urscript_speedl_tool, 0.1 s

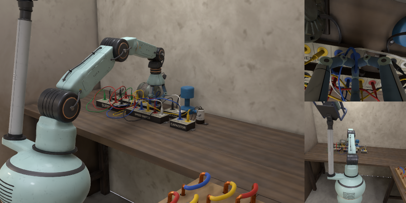R 17 500 1840, 1 100 0, 47 0 -88, 4, tips 0 -10 130, 9 5 130, -9 5 130. Base. Camera 560, 0 26 96, 100 1 0

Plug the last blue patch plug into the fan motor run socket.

speedl(in_tool([0.002, 0.005, -0.031, 0.00, 0.00, 0.00]), a=5)
rq_move(255)
set_thumb([0.000, 0.000, 0.000])
set_index([0.000, 0.000, 0.000])
set_middle([0.000, 0.000, 0.000])
set_base([0.000, 0.000, 0.00])
